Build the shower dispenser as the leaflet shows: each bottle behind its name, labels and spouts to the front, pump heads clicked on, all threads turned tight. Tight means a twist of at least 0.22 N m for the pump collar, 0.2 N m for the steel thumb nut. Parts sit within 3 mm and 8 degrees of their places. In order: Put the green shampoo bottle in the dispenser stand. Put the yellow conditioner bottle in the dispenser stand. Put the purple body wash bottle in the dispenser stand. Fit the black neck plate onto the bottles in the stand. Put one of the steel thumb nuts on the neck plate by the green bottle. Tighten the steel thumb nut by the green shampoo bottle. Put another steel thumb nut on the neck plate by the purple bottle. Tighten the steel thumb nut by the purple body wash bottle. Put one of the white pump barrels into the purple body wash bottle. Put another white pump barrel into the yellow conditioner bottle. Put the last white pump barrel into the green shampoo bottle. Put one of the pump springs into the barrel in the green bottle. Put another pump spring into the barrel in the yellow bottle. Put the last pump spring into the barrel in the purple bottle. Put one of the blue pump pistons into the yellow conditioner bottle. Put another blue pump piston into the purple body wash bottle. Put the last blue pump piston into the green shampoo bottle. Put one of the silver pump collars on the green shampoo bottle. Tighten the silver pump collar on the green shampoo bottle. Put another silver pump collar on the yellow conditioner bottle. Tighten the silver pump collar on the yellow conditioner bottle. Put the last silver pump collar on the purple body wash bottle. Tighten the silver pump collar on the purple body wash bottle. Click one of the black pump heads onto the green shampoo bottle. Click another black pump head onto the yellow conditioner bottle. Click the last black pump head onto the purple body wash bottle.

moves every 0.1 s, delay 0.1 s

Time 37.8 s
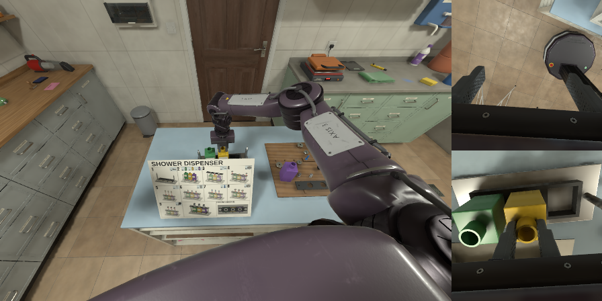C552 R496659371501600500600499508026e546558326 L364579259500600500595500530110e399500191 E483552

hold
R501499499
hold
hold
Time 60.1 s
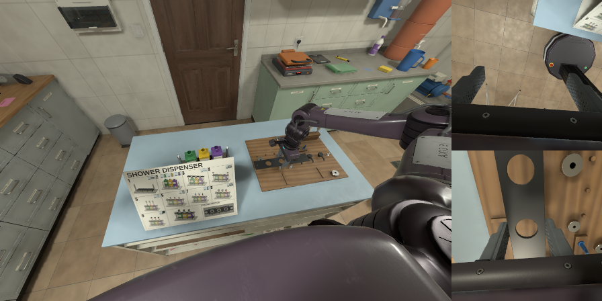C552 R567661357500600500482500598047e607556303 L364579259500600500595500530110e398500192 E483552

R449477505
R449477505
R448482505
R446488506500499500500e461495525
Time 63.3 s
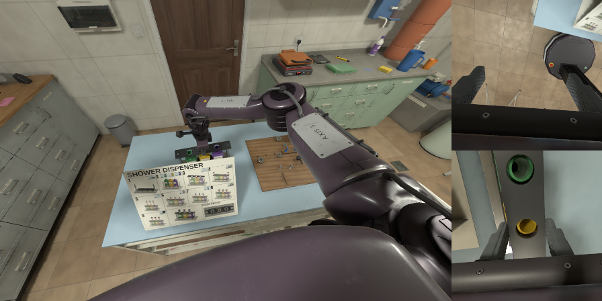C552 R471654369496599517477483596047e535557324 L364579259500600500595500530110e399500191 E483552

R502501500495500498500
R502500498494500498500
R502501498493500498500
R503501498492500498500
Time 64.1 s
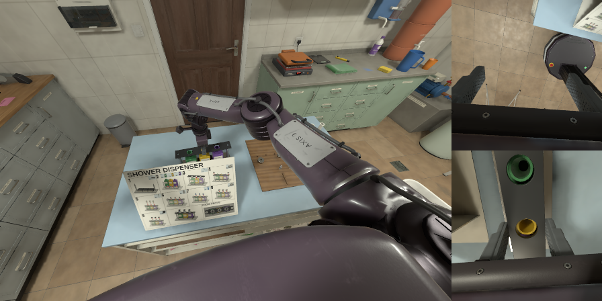C552 R471654369500600500477500597047e522561320 L364579259500600500595500530110e399500191 E483552

hold
R502499499500500500500
hold
hold
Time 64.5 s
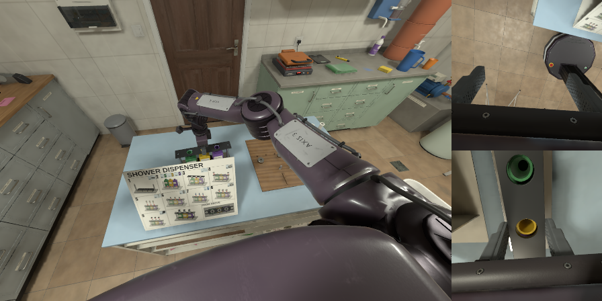C552 R471654369500600500477500597047e523560320 L364579259500600500595500530110e399500191 E483552

hold
R503496498500501500500
R503494498
R503493498500500500500
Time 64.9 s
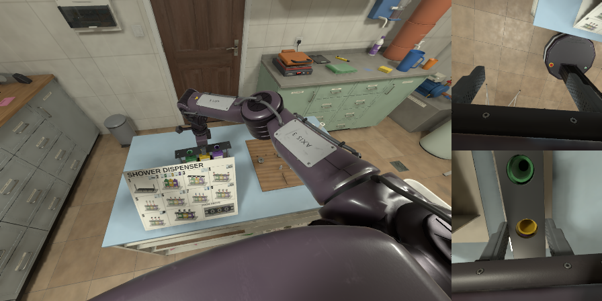C552 R471653369500600500478500597047e523560320 L364579259500600500595500530110e399500191 E483552

R502493498
R502492498
R501493498
hold
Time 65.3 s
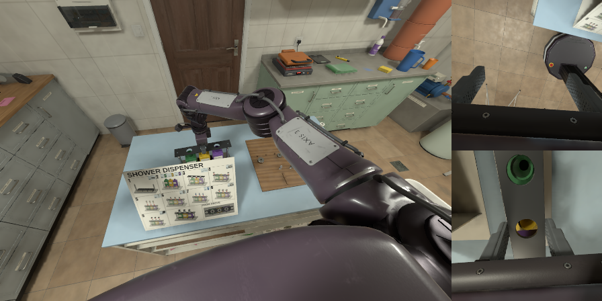C552 R471651368500600500477500597047e524558321 L364579259500600500595500530110e399500191 E483552

R502498498
hold
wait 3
R504499498
R505499498
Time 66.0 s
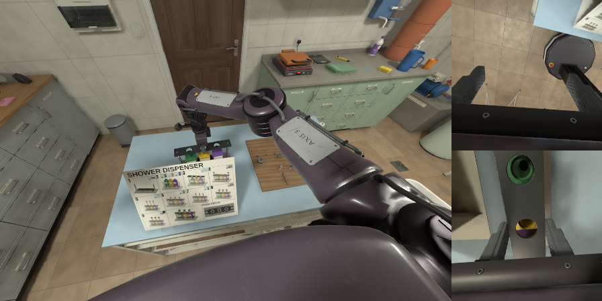C552 R471650368500600500477500597047e524558321 L364579259500600500595500530110e399500191 E483552

hold
hold
hold
hold
R502500498501500500500
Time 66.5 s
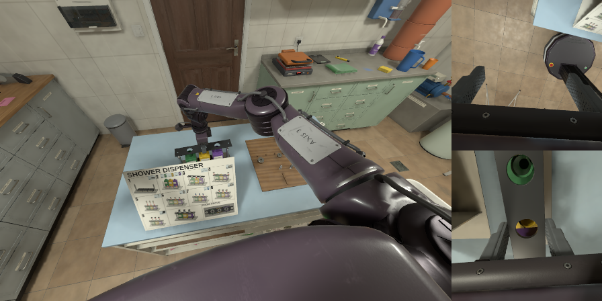C552 R472650368500600500477500597047e525558321 L364579259500600500595500530110e399500191 E483552

R502502497502500501500
R502503498503500501500
R501502498504500501500
R501502498504500501500
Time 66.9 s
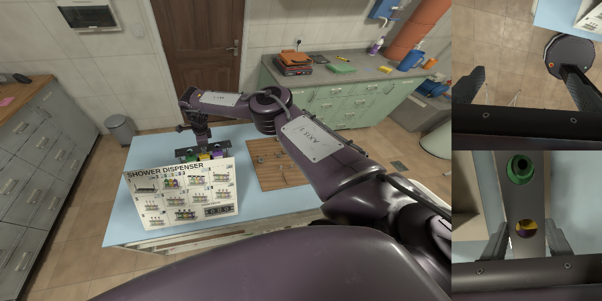C552 R472652368499600505477495597047e528558322 L364579259500600500595500530110e399500191 E483552

R501502498504500501500
R502503499506500502500
R502502499509500503500
R502501499507500502500
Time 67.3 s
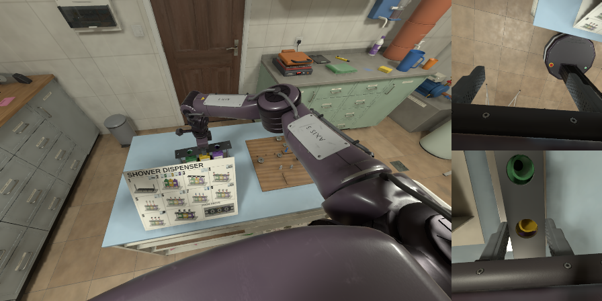C552 R472653368497599512477487597047e533558324 L364579259500600500595500530110e399500191 E483552

R501501499503500501500
R501501500
R500500501
R500500501498500499500
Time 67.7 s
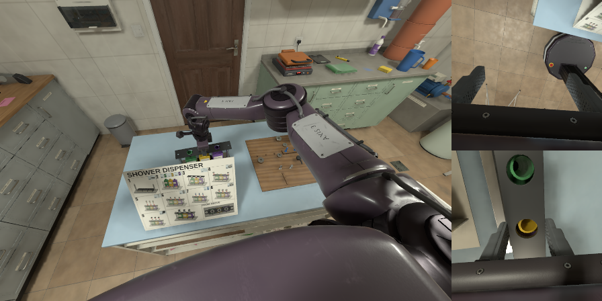C552 R471654368496599517478483596047e535558324 L364579259500600500595500530110e399500191 E483552

R502501500495500499500
R502501499494500499500
R503500498493500498500
R503501497492500497500
